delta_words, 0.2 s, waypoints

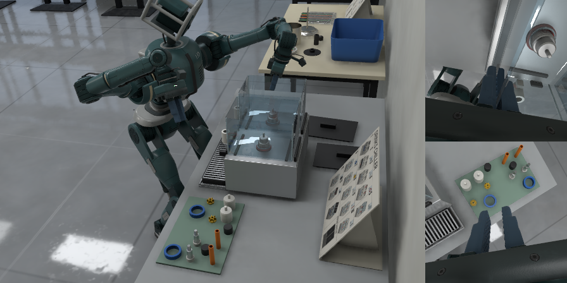R -163 783 1350, 24 86 -45, -57 -25 -78, 18. L 187 876 1721, -26 96 6, -28 -1 -96, 3. Base. Camera 1158, -4 55 84, 100 7 0

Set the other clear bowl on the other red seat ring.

R right 0 L left 1 up 2 tipnear 1 close 3 B500500500
